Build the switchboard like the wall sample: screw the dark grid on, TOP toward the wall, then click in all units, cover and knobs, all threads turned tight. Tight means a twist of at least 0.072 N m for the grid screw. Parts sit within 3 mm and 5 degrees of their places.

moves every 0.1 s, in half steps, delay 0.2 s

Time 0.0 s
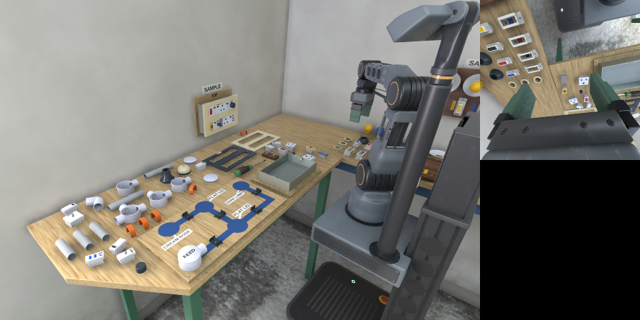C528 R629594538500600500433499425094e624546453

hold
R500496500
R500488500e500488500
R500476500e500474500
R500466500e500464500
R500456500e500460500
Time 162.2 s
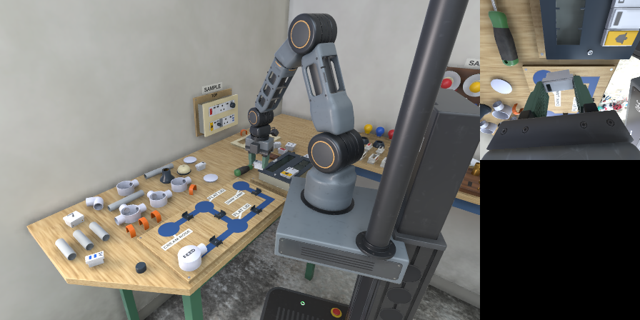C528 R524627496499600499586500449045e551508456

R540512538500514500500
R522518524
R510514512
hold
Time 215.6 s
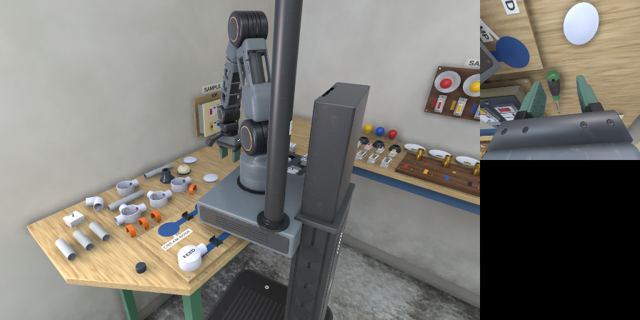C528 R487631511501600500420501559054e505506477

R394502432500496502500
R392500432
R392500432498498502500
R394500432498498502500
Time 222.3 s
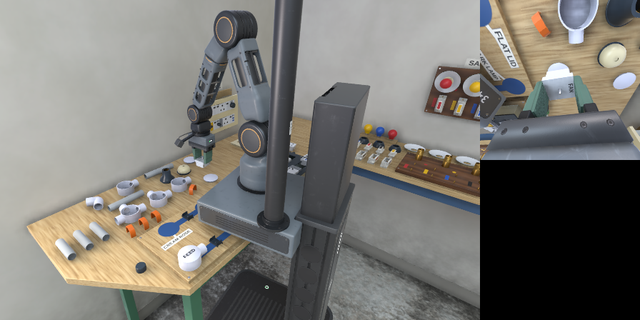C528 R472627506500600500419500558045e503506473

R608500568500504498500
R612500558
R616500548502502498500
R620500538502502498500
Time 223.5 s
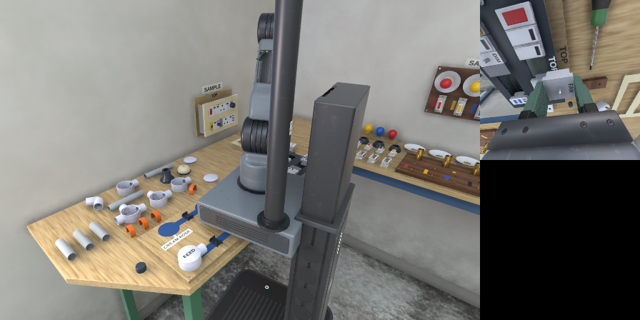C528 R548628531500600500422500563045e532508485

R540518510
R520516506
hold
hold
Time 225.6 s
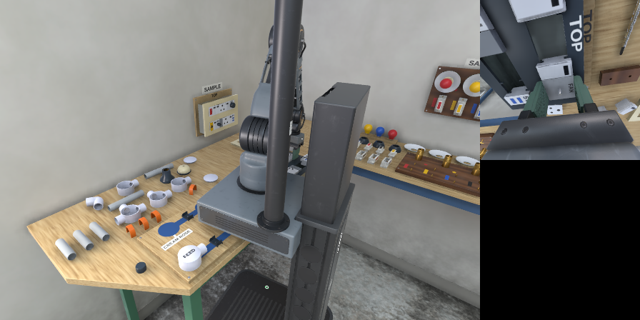C528 R558638533500600500423500563045e540515495

R500522500
R500512500500500500510
R500506500500500500509
R500500500
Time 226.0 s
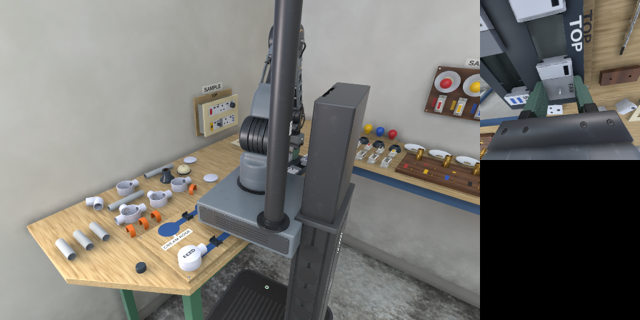C528 R558638533500600500423500563045e540515495

hold
hold
hold
hold
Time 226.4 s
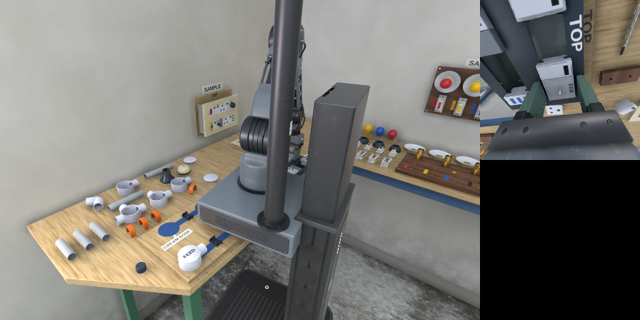C528 R558638533500600500423500563054e540515494

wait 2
R500482502
R498466508500498500495
R494468534500490500500
R490482568500480500500
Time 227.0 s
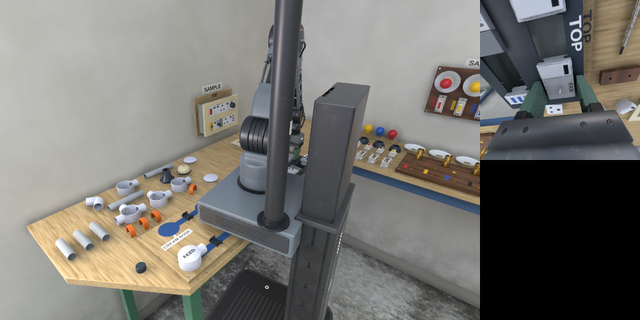C528 R558635534500600500423500563054e539513492

R486492596500464500500
R482498610500450500500
R482500616500442500500
R482500618500440500500
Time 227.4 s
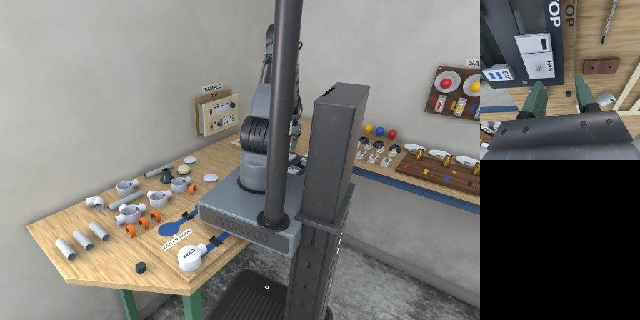C528 R556632547500600500413500550049e537515497

R482500618500442500500
R482504612502446500500
R488522588502464500500
R492538558502482500500
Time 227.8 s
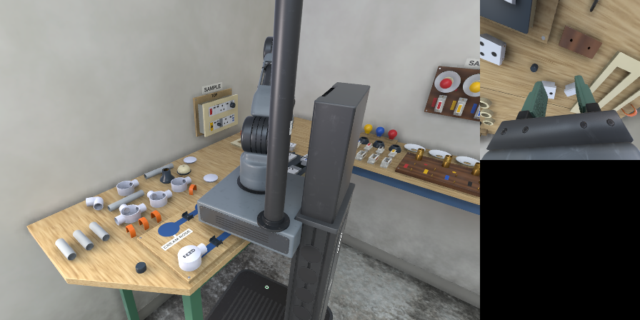C528 R552631573500600499400500508049e536527511

R496542528
R500536508
R500520500
R500506500
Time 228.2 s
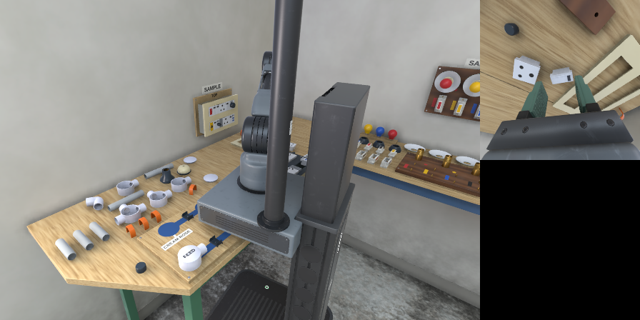C528 R550638587500600500401500489049e536538520

hold
hold
R498512498500498500500
R496526498500496500500
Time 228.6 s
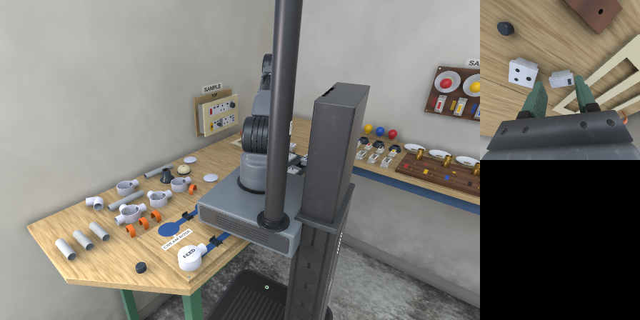C528 R550641587500600500401500490049e536540521

R498530500
R500526502
R500520500
R500510500
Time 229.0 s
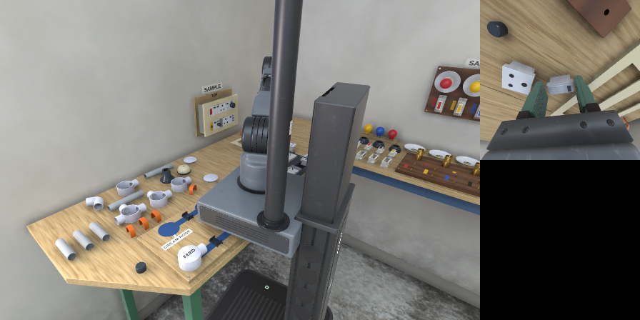C528 R550647587500600500401500488049e536543522

R500504500
hold
R500500500500500500483
hold
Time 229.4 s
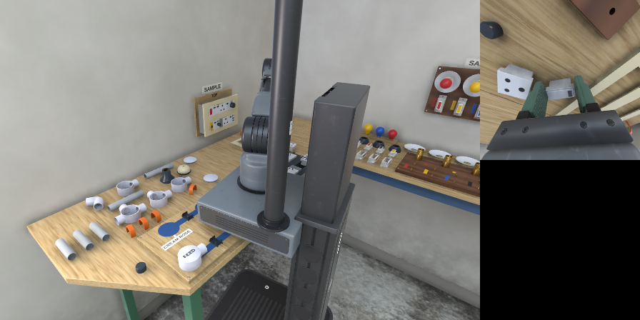C528 R550648587500600500401500488049e536544523

R500500500
hold
hold
hold
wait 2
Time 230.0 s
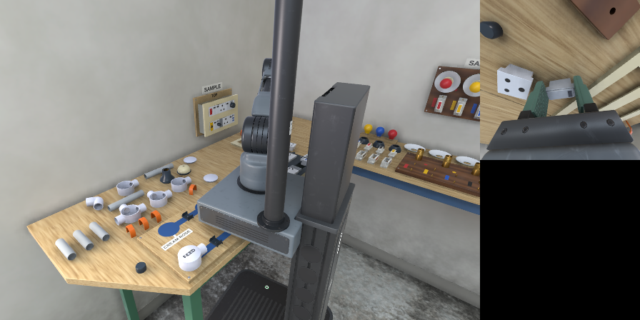C528 R550648587500600500401500488045e536544523

R500484500
R500464498
R500442494
R504428486
R514428456498506500500
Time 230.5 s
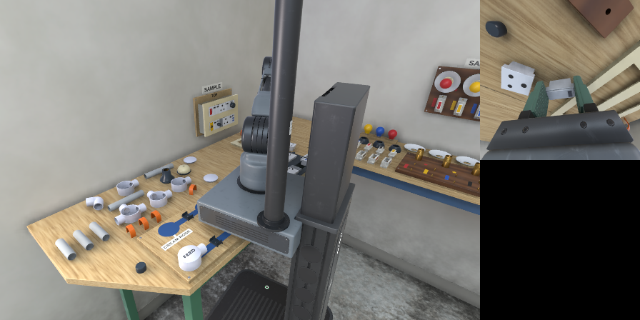C528 R550644587500600501401500488045e536542522

R522440424498512500500
R528462404500524500500
R532484394500536500500
R532498390498542500500
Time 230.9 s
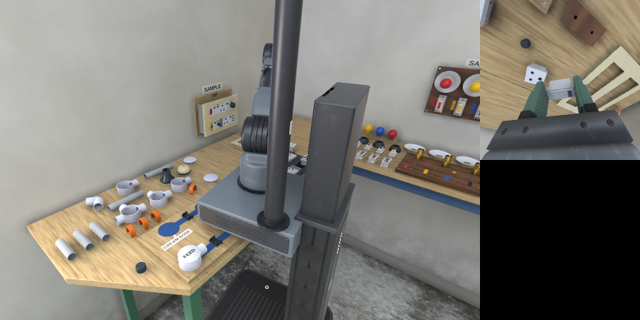C528 R553628575500600501400500495045e536524508

R532502390498544500500
R532502390500546500500
R532500388500548500500
R534500388498546500500
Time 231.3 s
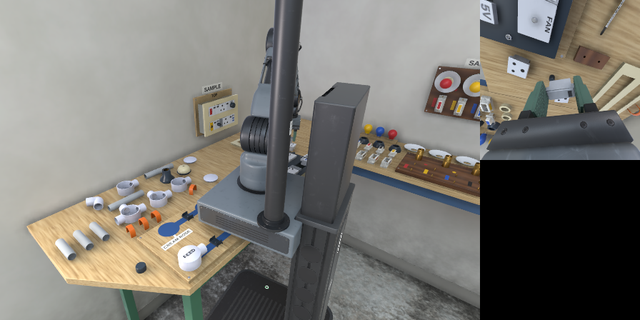C528 R559628554500600500402500522045e538517498

R532502392498542500500
R528504408498534500500
R522506426498524500500
R514512452498512500500
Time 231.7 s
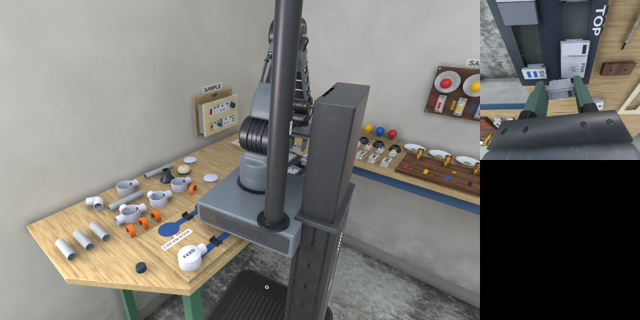C528 R567628527500600500418500557045e540509483

R508520474
R504514490
R502504498
R500500500
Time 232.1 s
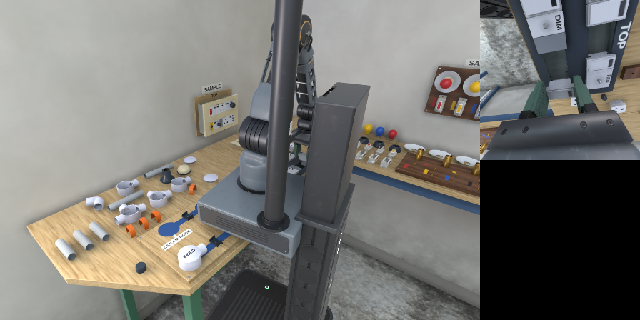C528 R570631517500600499422500563045e542509482

hold
hold
R500508502
R500516502502502498500
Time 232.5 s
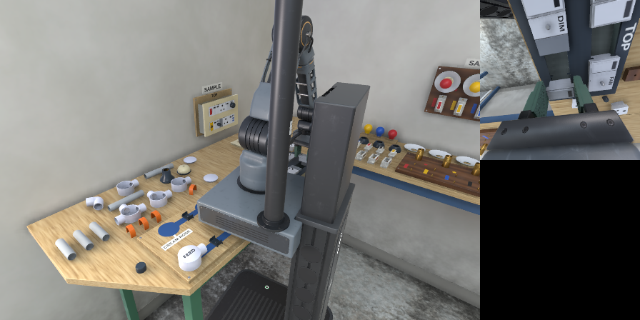C528 R570631517500600499422500563045e542509482

R500518502
R498516500500500500500
R500510500
hold
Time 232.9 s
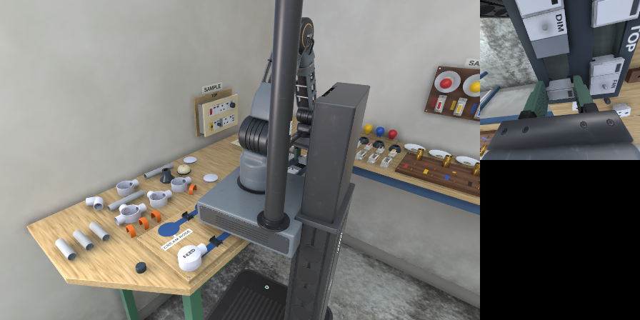C528 R570635517501600500423500564045e544510484

hold
hold
R500510500
R500520500
R500524500
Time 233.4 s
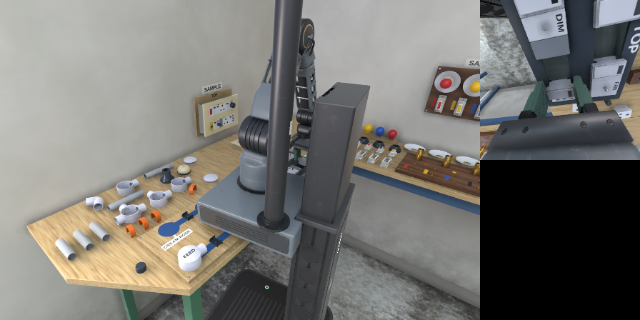C528 R570635517500600500423500563045e545511485

R500524500
R498526500
R498532500
R498534500
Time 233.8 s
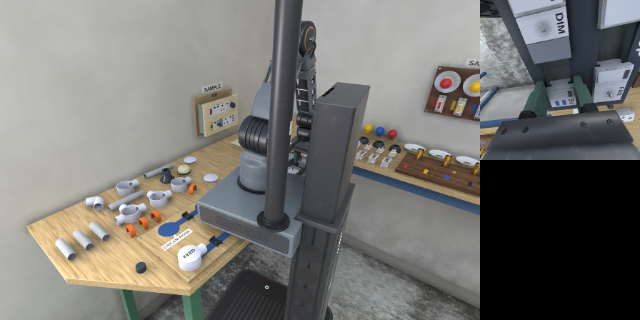C528 R570638517500600500423500563045e546512487

R498532500
R498522500
R498510500496500504510
R498504500498500502509
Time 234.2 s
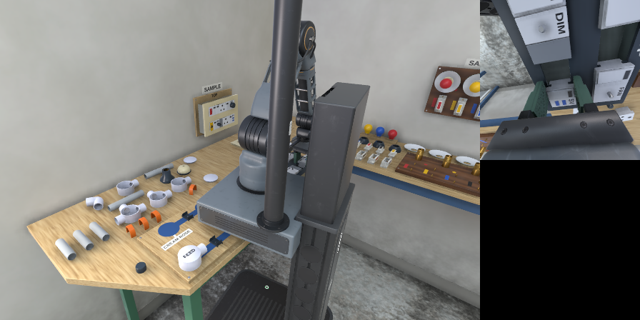C528 R570638517502600501423500563045e546512487

R498500500498500502500
R498498500
hold
hold
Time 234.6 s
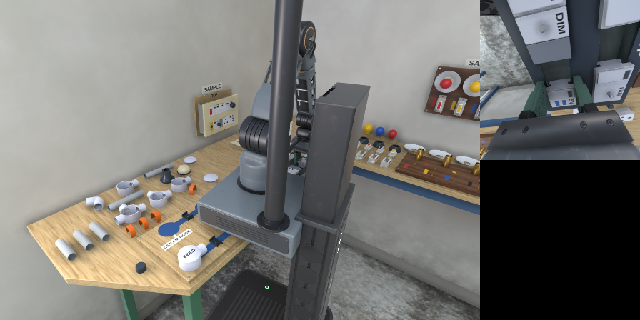C528 R570638517501600501423500563048e546512487

hold
hold
hold
R500484500
R502470504
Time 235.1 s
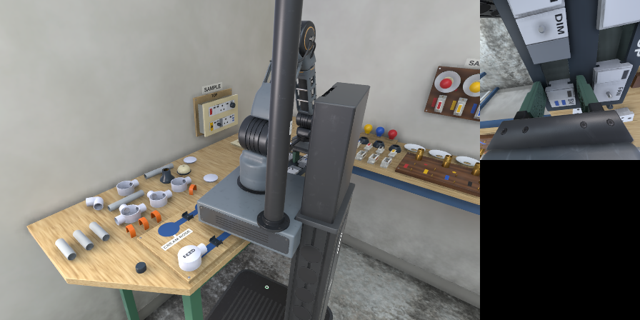C528 R569638517500600500423500563054e546512487

R512470524500502500500
R522478552500504500500
R532488576500510500500
R538496590500514500500
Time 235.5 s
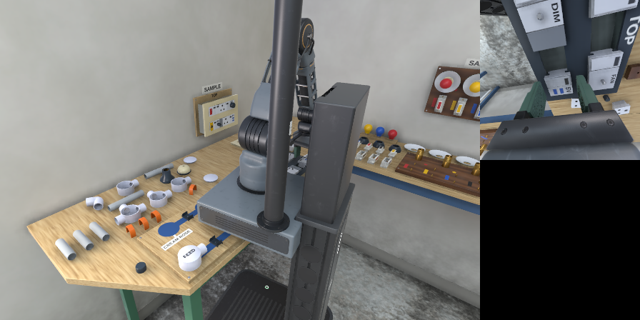C528 R571632521500600500423500564054e544511484

R540502596500514500500
R540506592500514500500
R530522568
R518538542500504500500
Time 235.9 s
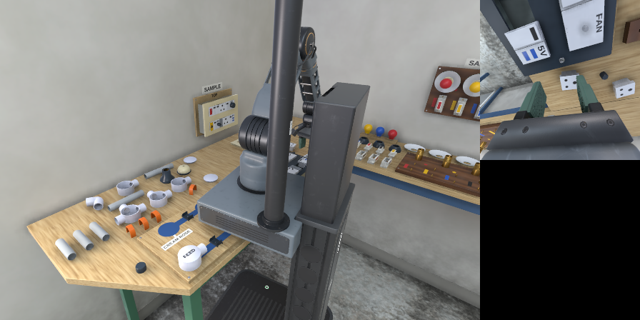C528 R581632543500600500431500572054e549519496

R508540520
R502532506
R500518500
hold
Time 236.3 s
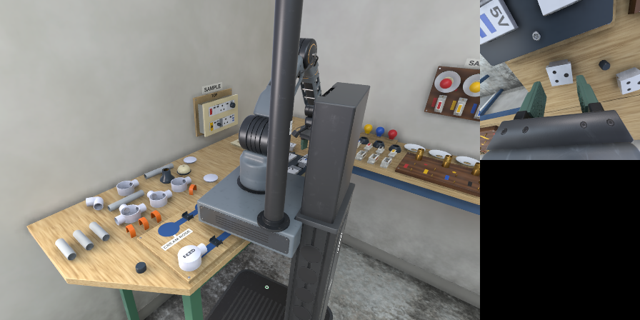C528 R584640549500600499432500574054e553526503

hold
hold
R500512500
R498524500502498500500
R498528500
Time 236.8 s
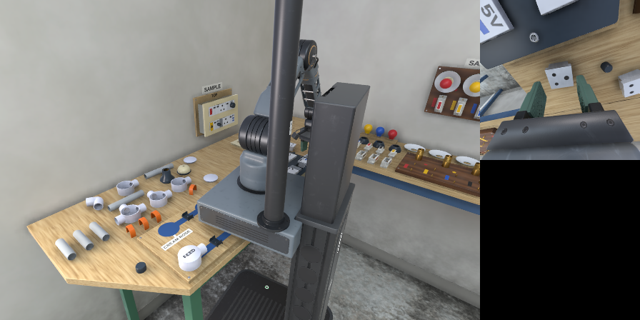C528 R584641549500600500432500574054e553527503

R498528498
R500520500
R500512500
hold
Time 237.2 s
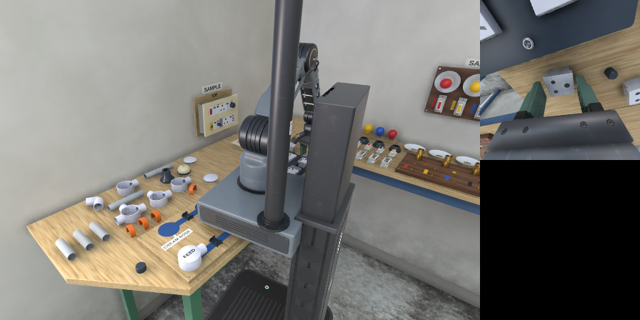C528 R583646549500600500432500573054e554530505

hold
R500500500500500500478
hold
hold
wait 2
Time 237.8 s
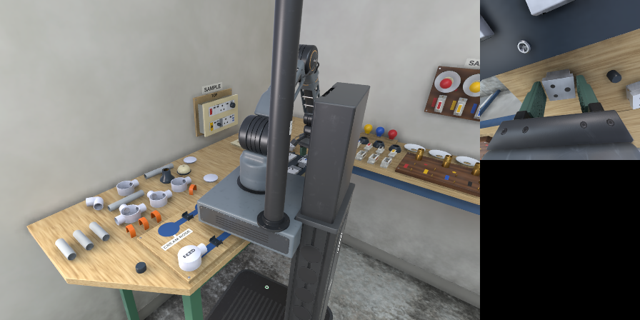C528 R583648549500600500432500573054e555531506

hold
hold
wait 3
R500484500
R500466500
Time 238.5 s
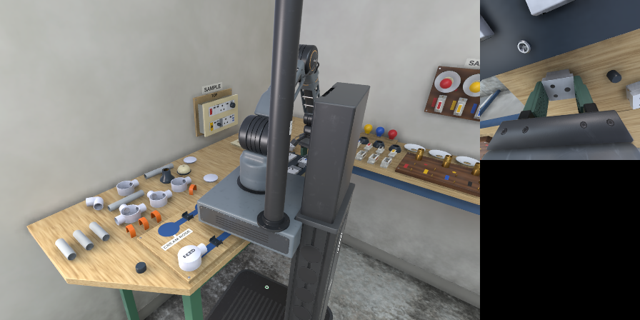C528 R583648549500600500432500573045e555531506

R498448496
R496436490
R486432468
R474436442498498500500
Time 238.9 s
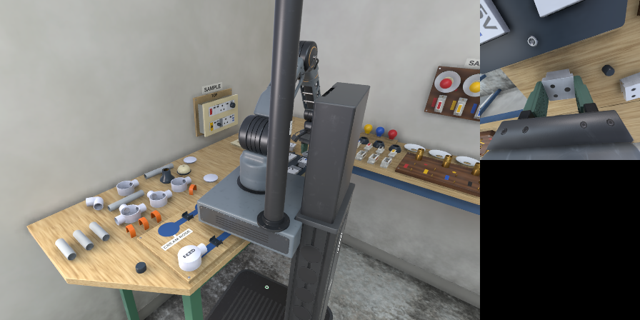C528 R583641549500600501432500573045e553526503

R462458422498492500500
R458480412500488500500
R456494408500488500500
R456500408498488500500
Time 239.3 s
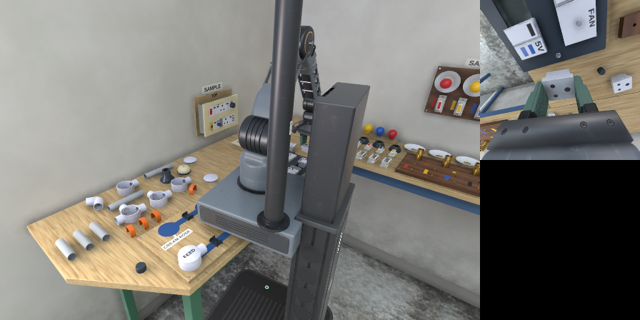C528 R578628537500600500430500571045e546515491

R462502420498490500500
R472506438500492500500
R482514460
R490518478
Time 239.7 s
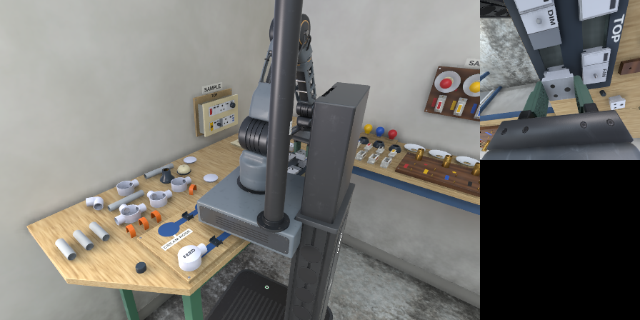C528 R568628516501600501423500564045e539507478

R496512492498500502500
hold
R500500500
hold
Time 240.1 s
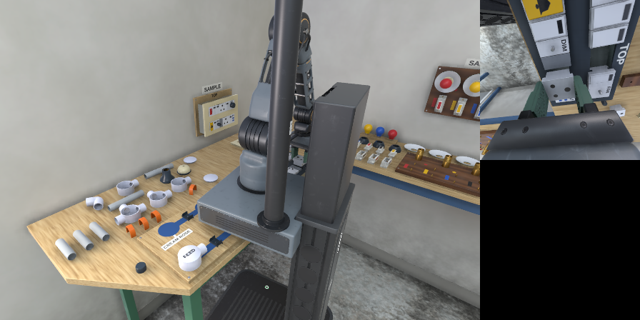C528 R566631512500600500422500563045e540507478

hold
R500508500
R498516500
R498520502
R500518502
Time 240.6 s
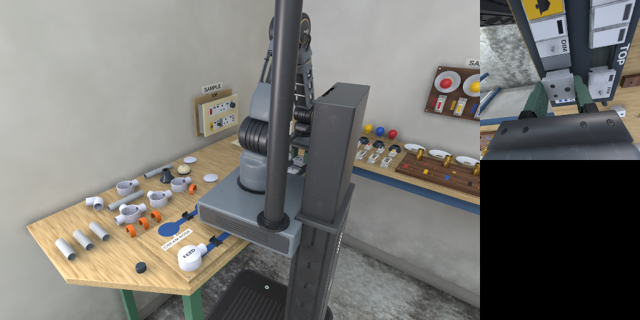C528 R566631512500600500422500563045e540507479

R500510500
hold
hold
R500510500
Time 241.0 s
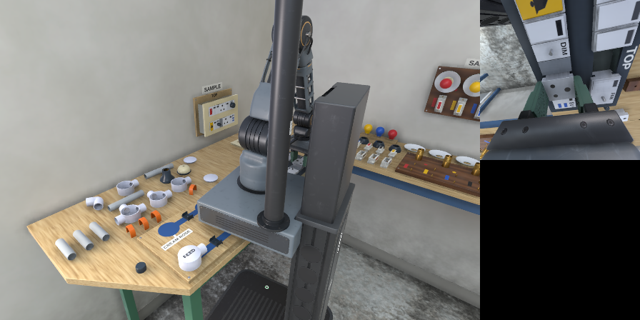C528 R565635512500600500423500563045e542509482

R500520500
R500524500
R500524500
R498526500
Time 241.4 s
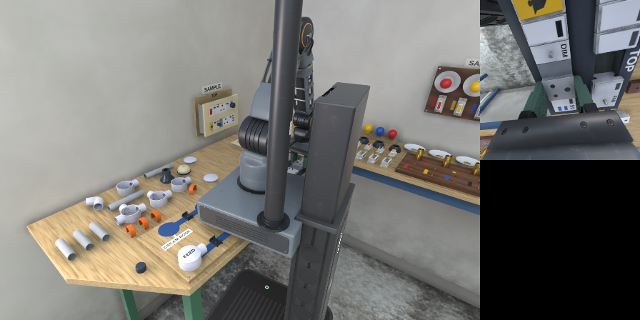C528 R565638512500600500423500563045e544511485

R498532500
hold
hold
R498522500
R498512500500500500510
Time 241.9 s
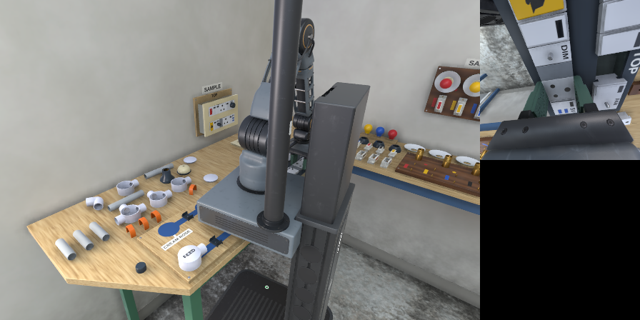C528 R565638512500600500423500563045e545511485

R498504500500500500509
R498500500
R498498500
hold
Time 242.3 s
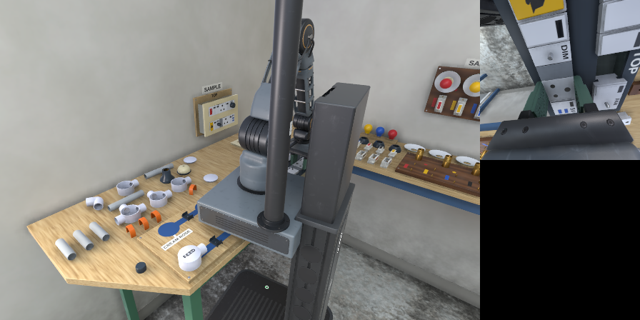C528 R565638512500600500423500563049e544511484

hold
hold
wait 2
R500484500
R500470506
